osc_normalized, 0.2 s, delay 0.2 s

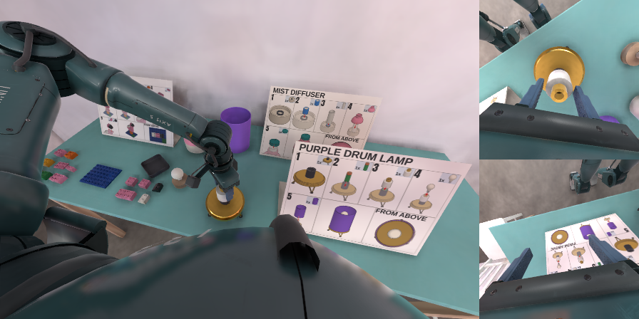R 274 -370 355, 0 0 -100, 0 100 0, 110. L 354 134 129, 0 0 -100, 66 75 0, 58. Base. Head 14 49. Camera 106 19 573, 64 16 -75, 25 -97 0

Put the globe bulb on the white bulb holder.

[0.000, 0.000, 0.000, 0.000, 0.000, 0.000, -1.00, 0.016, 0.042, 0.108, -0.002, 0.003, 0.393, -0.06, 0.000, 0.000, 0.000, 0.000, 0.000]
